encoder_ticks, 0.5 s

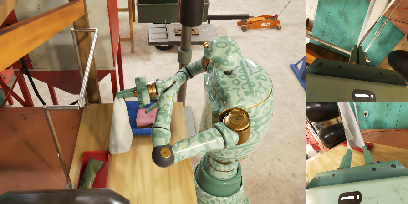R joints 29 44 -49 138 14 -39 51, 439 -43 196, 69 72 -9, 72 -69 0, 33. L joints 90 26 -61 127 66 -140 -42, 535 110 419, 99 9 -15, -13 95 -29, 2. Torso joints 332. Base. Camera 403 1072 1235, 0 -75 -66, -100 1 0
2383,2549,1493,3615,2211,1608,2630,33,3071,2339,1348,3495,2793,451,1576,2,332,0,0,2048

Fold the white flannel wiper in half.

2561,2601,1368,3498,2326,1833,2523,33,3071,2339,1349,3496,2795,449,1576,0,332,0,0,2048
